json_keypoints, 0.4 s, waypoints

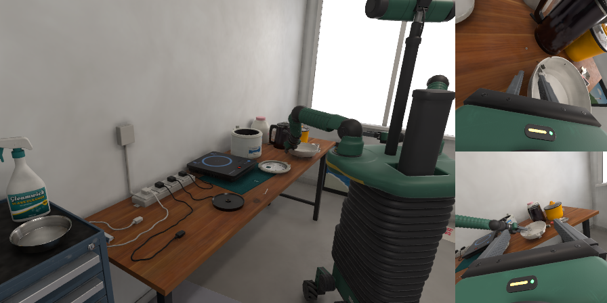R 490 -135 255, 80 60 -8, 58 -80 -16, 110. L 773 242 52, 73 -10 -68, 22 -91 36, 37. Base. Camera -1209 893 748, 94 -10 -33, -10 -99 2
{"right": {"points": [393.8, -206.2, 264.2, 452.0, -82.8, 265.1, 527.5, -186.7, 244.9]}, "left": {"points": [686.0, 253.6, 133.4, 779.6, 216.0, 62.4, 767.1, 268.1, 41.6]}, "base": [0.0, 0.0, 0.000]}

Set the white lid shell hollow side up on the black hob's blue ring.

{"right": {"points": [393.9, -206.3, 264.0, 452.2, -82.9, 265.0, 527.6, -186.8, 244.9]}, "left": {"points": [686.0, 252.5, 133.3, 776.1, 232.2, 56.0, 771.7, 250.8, 48.6]}, "base": [-0.1, -0.1, 0.000]}
